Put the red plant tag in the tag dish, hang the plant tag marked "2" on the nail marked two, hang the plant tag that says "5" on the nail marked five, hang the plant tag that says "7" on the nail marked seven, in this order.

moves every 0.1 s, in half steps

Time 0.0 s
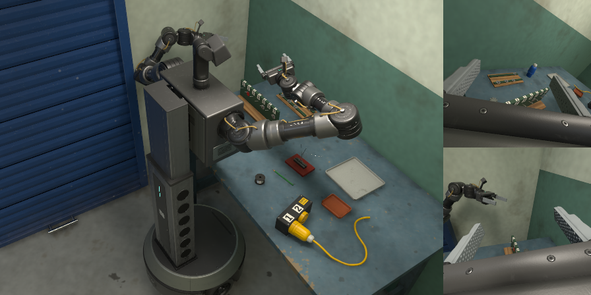C543 R559766674472507596591470529110e614748556 L513801764599507489490482402110e408839744

hold
B498500502
B494500508
B488500517
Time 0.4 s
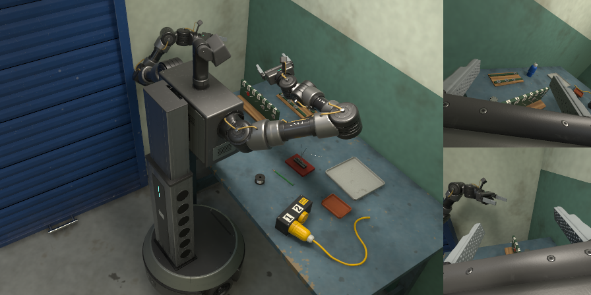C543 R558767674471507595590470530110e614748556 L510801764599507490491482402110e407839743

B481500527
R494498499 L494498499 B475499535
L494498499 B469499544
B463498551
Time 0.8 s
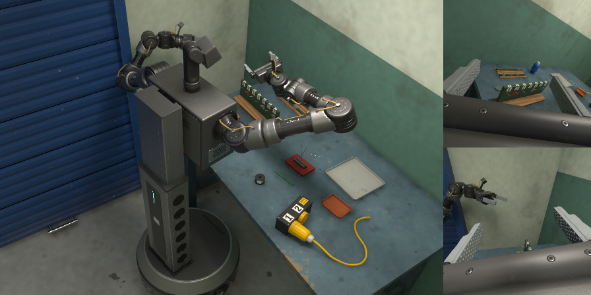C543 R542766676461507592587470539110e611748564 L485801760600507500502482402110e387839730

L496498498 B458498557
B453497565
L495498495 B450497570
R496498498 B446496574
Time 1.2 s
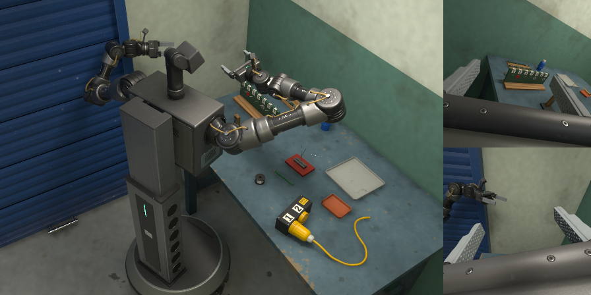C543 R515766674444507583578470555110e604748576 L443801746598507519520482404110e354839700

B443496578
B440495583
B438495585
B437495586
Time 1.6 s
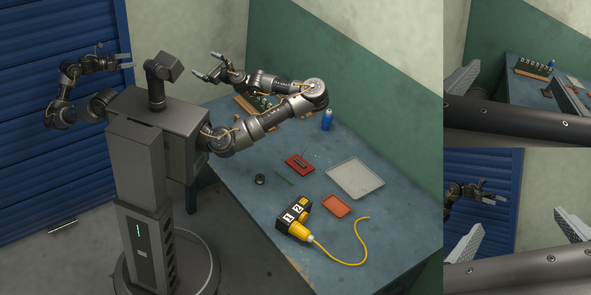C543 R481766665426507567562470572110e592748591 L395801717591507542542482411110e320839653

L500498498 B437495585
B437495587
B438495585
B439495583
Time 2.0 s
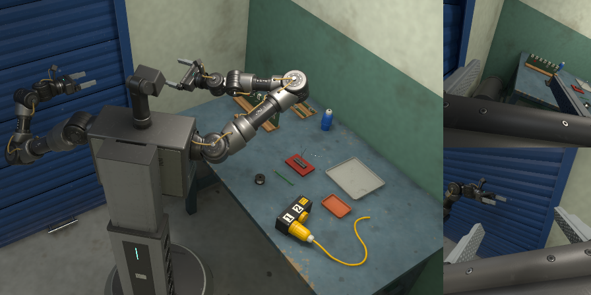C543 R454766650413507550545470584110e576748603 L358801682579507560561482423110e297839595

B442495580
B444495577
B447496572
B452496564
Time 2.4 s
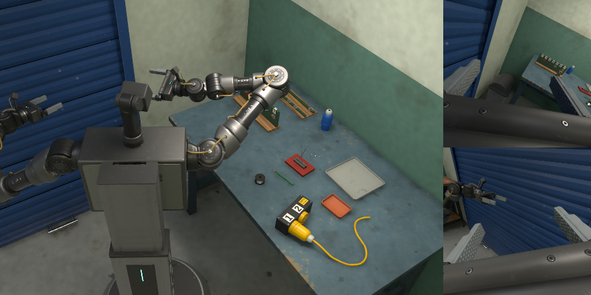C543 R427766625404507527523469592110e559748610 L326801633562507578578482440110e289839540

L504500502 B456497558
L504500504 B461497552
B466498544
B473498538
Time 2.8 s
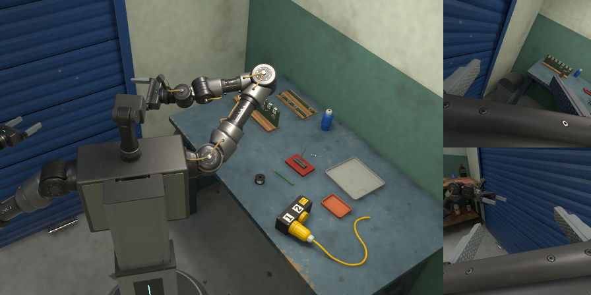C543 R415766608401507512510469595110e546748612 L314801601550507586586482452110e291839501

L502500504 B479498528
R504502504 B485499520
B491499511
L504500504 B497499504
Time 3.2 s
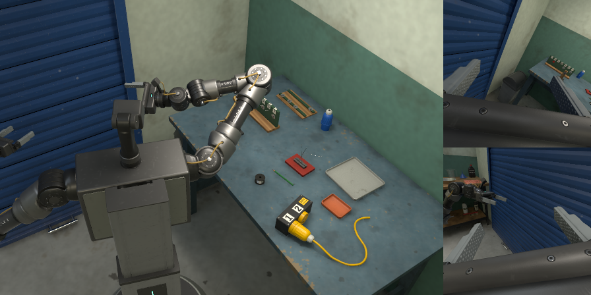C543 R412766601401507508505469595110e542748612 L311801589546507589588482456110e293839486

B500499498
B501499491
B500499484
B500499476
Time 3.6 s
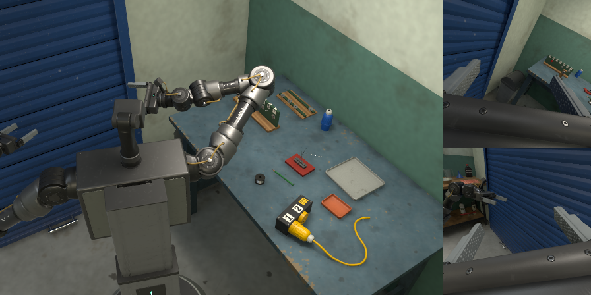C543 R415766603401507511508470595110e545748609 L314801594549507587586482453110e293839489

R504498498 L502498500 B500499468
L502500502 B500499461
B500499455
L502500502 B500499449
